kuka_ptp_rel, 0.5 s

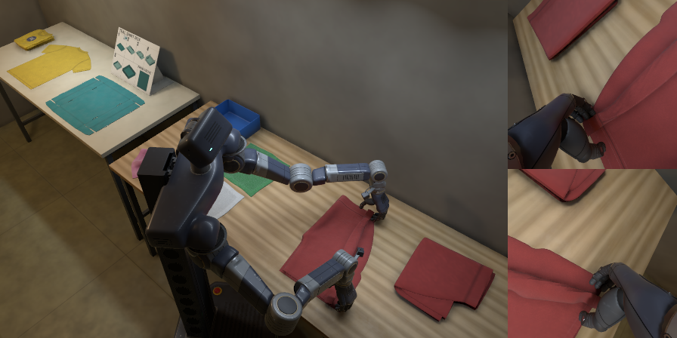R joints 31 81 -102 78 80 -76 85, 496 -121 844, -46 33 -82, 67 -48 -57, 53, tips 15 13 124, 21 81 125, 4 81 125, -13 81 121, -28 83 109. L joints 10 65 -7 26 10 -85 -37, 632 278 841, -43 25 -87, -75 44 49, 52, tips 15 -13 124, 21 -80 125, 4 -80 125, -13 -81 122, -28 -83 110. Torso joints 575. Base. Camera 393 -982 2305, -13 71 -69, 99 13 -6

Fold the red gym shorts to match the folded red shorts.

R: PTP_REL {A1 0.36, A2 9.17, A3 0.10, A4 12.37, A5 -6.75, A6 -1.97, A7 9.17}
L: PTP_REL {A1 2.31, A2 -8.28, A3 3.38, A4 24.04, A5 3.14, A6 -6.77, A7 1.49}
L: GRIP(52.0)
